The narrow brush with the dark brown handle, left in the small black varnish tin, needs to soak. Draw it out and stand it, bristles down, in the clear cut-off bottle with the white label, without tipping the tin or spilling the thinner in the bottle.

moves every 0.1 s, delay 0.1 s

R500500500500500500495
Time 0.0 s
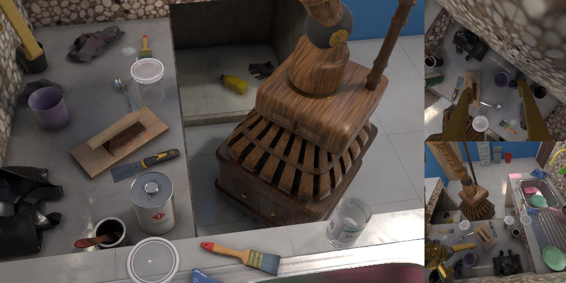C552 R377665456500600500420500560140

R502501494500499499500
R506504486500497498485
R511507474499495496500
R516511462498493495474
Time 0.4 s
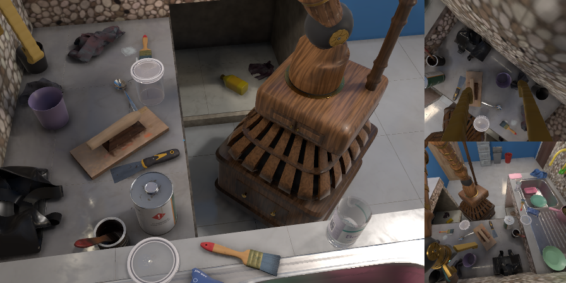C552 R378666452502600500419502558140

R520513453498491494500
R522514450498491493462
R521515449498491492500
R521515449498490492460
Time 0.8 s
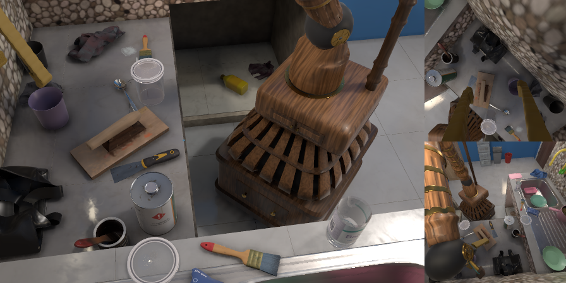C552 R386672432511599499413510547134

R522514448497490492461
R522515448497491492460
R521515449497491492467
R522515450497490492465
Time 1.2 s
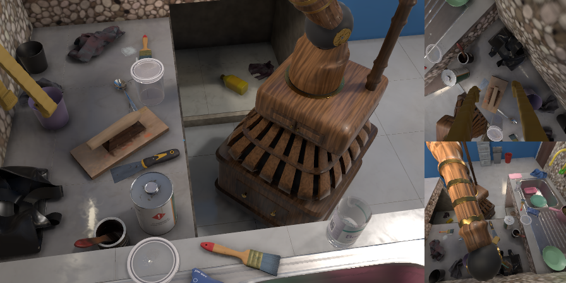C552 R395678409522598499408521534099

R522514449497490492500
R521515449497491492471
R521515449497491492500
R522514449497491492479
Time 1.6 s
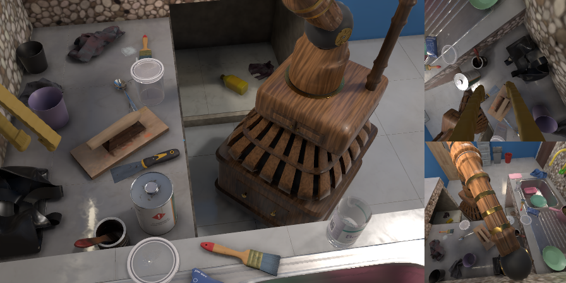C552 R404684387532595500407532520063

R521515450498491492500
R521516450498490492487
R521519450497490492500
R520522452497491492492
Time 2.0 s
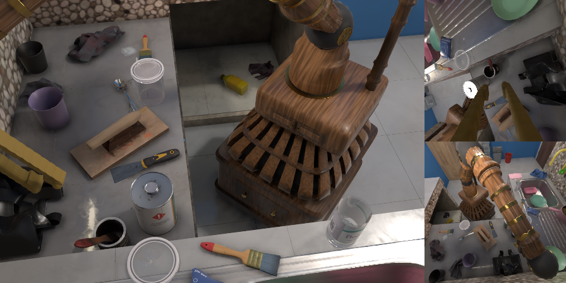C552 R412691366542591504409542505038

R518528457497491492500
R516535465497491492500
R511533476498493493500
R507526485498496495500
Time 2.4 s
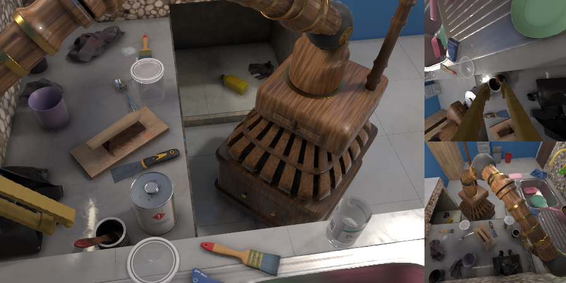C552 R419704349551586507415551492034

R503515493499498498500
hold
R500501499499500500500
hold
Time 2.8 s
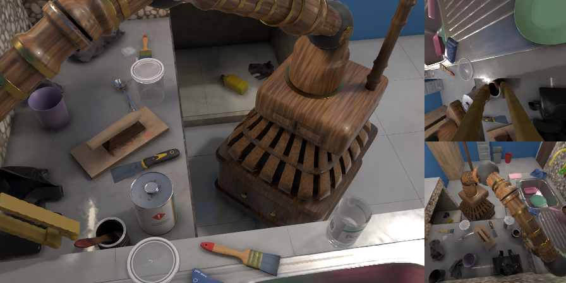C552 R420709346553584508416554489034

hold
R502503501
R505508502
R507513502501501500500
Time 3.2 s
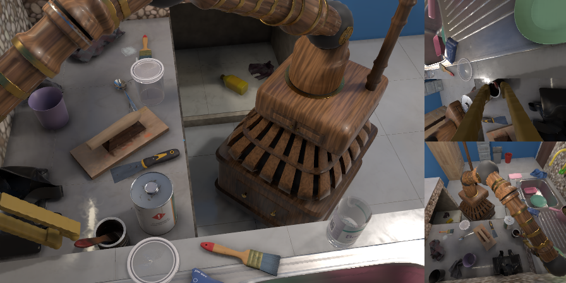C552 R421710346553584508416554488034

R508516501
R509518501500501501500
R509517502500501501486
R509515502
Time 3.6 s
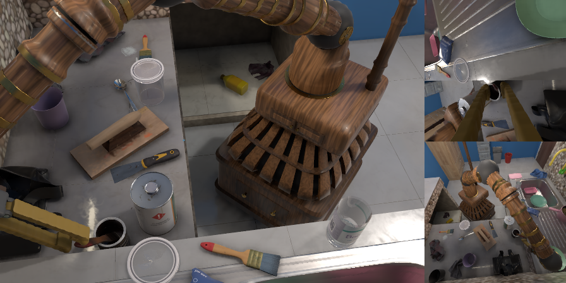C552 R425717346553585507416553490034

R508513502501501501482
R505508501
R502503500500500500500
R500499499
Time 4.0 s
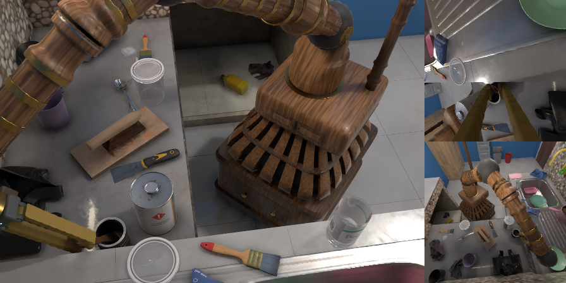C552 R427722347552585508416553491017

R499497499500500500495
R500495499
R500495500500500500487
R499494499
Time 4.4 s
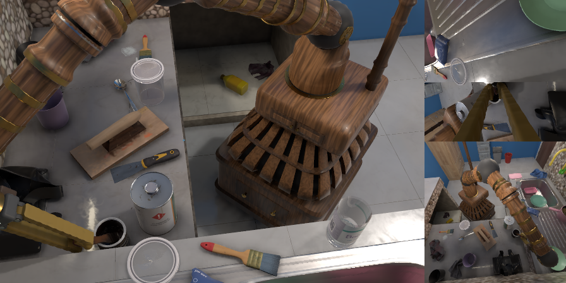C552 R427721347553585508416553491010

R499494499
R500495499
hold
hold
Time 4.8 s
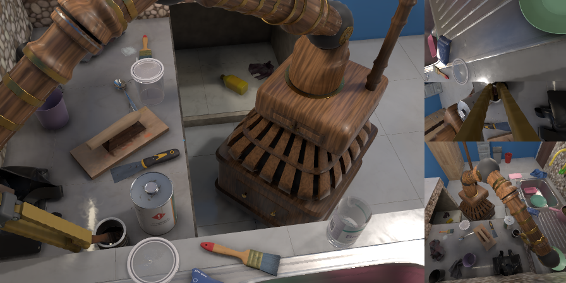C552 R427719346553585508416553491007

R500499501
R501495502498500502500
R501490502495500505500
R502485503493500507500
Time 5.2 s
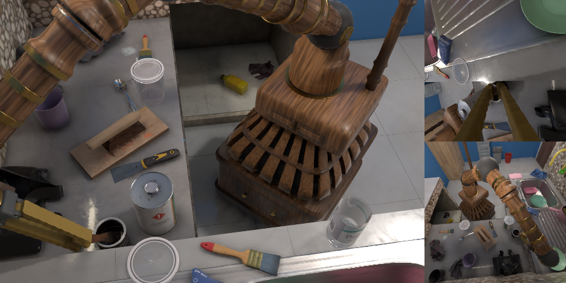C552 R427718347551586506415552490007

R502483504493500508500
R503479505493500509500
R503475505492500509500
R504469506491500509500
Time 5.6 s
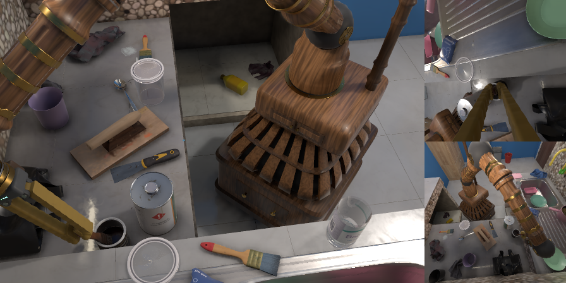C552 R428710348541591497410540485009

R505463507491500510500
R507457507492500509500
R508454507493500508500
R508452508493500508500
